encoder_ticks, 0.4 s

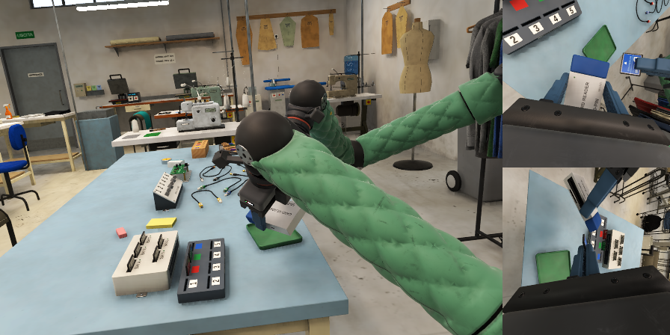R joints 60 24 -50 109 -124 81 -59, 806 64 181, 42 52 -74, 66 38 65, 2. L joints 53 35 -34 97 -92 95 12, 823 167 142, 0 -61 -79, -58 -64 50, 62. Torso joints 595. Camera 817 817 404, 5 -97 -26, -100 -3 -8
2728,2322,1479,3289,641,2965,1380,2,2647,2449,1658,3154,1003,3125,2180,62,595

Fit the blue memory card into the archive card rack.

2788,2269,1471,3111,711,3068,1407,0,2647,2450,1658,3156,1004,3125,2181,52,595
